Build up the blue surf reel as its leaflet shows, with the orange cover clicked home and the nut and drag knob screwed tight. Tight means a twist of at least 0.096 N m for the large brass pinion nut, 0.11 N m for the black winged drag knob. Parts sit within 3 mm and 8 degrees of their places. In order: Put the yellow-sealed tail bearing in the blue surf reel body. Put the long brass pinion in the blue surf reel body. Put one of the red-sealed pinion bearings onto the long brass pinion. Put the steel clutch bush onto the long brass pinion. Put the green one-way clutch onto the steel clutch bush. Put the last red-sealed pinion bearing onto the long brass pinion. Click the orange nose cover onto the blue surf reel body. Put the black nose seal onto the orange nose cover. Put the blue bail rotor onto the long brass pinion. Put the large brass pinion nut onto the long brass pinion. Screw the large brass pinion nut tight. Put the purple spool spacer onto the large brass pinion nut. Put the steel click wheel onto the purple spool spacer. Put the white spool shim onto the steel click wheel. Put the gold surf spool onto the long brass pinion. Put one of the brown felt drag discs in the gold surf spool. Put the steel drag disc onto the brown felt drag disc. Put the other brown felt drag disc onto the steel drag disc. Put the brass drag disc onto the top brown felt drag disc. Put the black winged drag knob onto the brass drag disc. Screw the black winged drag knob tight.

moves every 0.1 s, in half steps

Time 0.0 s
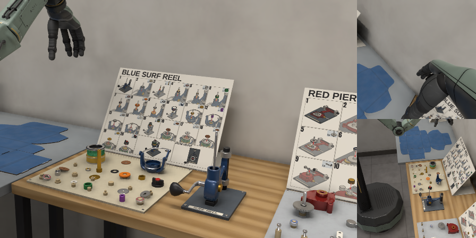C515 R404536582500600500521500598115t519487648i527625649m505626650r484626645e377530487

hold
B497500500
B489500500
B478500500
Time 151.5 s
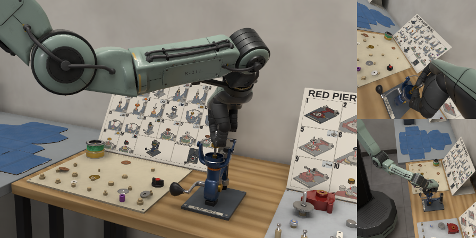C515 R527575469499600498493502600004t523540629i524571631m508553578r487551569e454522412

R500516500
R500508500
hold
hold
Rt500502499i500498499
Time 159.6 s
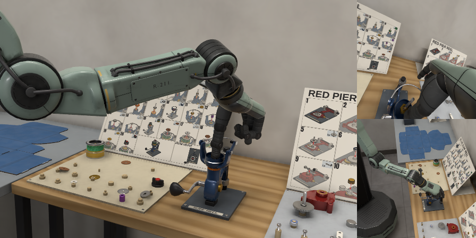C515 R536575475498598518576490564069t516496648i520615650m508553590r487548580e439533410

R478510531483500489500
R494514538478500499500t504501500
R509514537478500509500t505503501
R521510531481500515500t504505501
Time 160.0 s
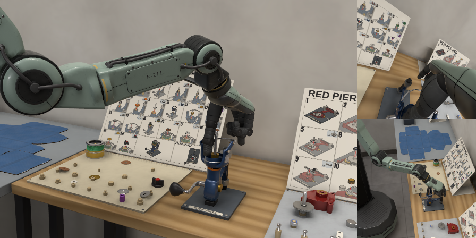C515 R534577481498600502576500566073t519492648i520615650m508553590r487548580e440530417

R531506519487500520500t503506501
R534502506496500522500t501505501
R531498489507502520500t500503500
R527498475516502515500t498500500
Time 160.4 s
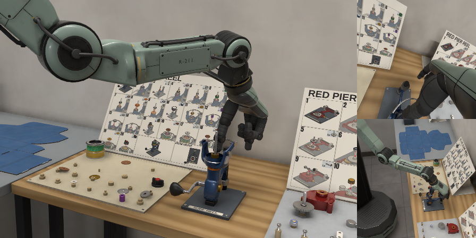C515 R540578484483599496574515565067t522498649i520615650m508553590r487548580e455517422

R511500466522502504500t498498500
R495502464524502495500
R482500468523502487500
R469496474517504481500t498493499
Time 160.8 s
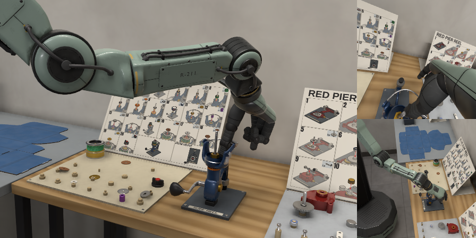C515 R541577477484598514575503566062t519503650i520615650m508553590r487548580e451524413

R463496486510504477500t500491498
R460494502503502477500t501492498
R464500518492500481500t503490498
R473508529483500487500t505491499
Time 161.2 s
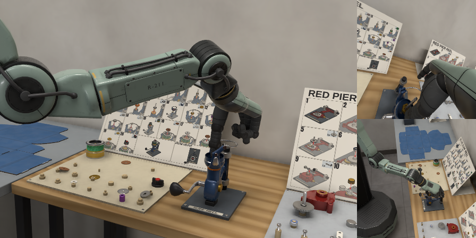C515 R536575475499598518576489564066t515499648i520615650m508553590r487548580e437534410

R489514537477500497500t506494500
R504516538477500507500t507496500
R517514533481502515500t508500501
R529504525486502522500t505504501
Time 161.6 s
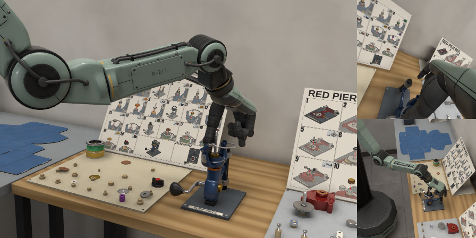C515 R535578482496600499576504565076t521489647i520615650m508553590r487548580e443528418

R533500510495500524500t502505501
R534500491504500521500t500505501
R525500474515502514500t497504501
R514498465521502506500
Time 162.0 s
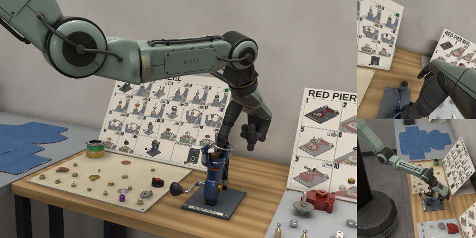C515 R541578482480598501574515565070t522495649i520615650m508553590r487548580e456517421

R497500465524502498500t497501500
R484502468524504488500
R471500475517504481500
R464500485511502476500t498501500
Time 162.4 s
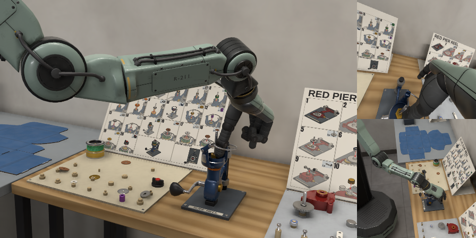C515 R539576475487598516576500565069t519496649i520615650m508553590r487548580e447527412

R466496502504502475500t499500500
R467502510497502480500
R477504510497500488500t503497500
Rt505497500
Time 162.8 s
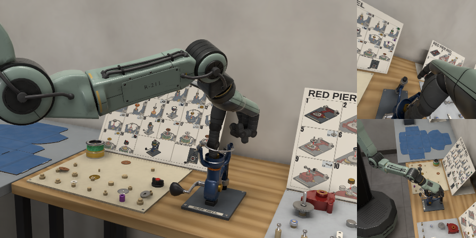C515 R535575476500599517576489564066t515499649i520615650m508553590r487548580e437535409

Rt506497500
Rt506497500
Rt507498500
hold
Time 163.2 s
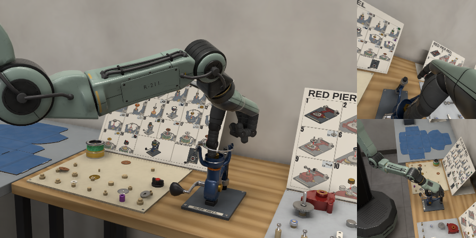C515 R535575476501599517575488565068t517497648i520615650m508553590r487548580e436535410

Rt506498500
hold
Rt506498500
hold
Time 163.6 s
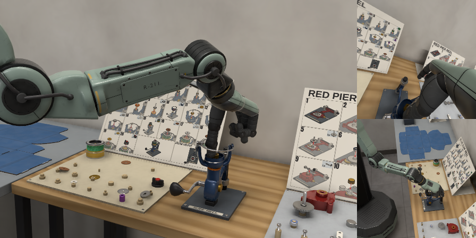C515 R535575476501599517575488565069t519496648i520615650m508553590r487548580e436535409

R494508508497502498500
R490508520490502497500
R491512531483502499500
R499516537479500504500
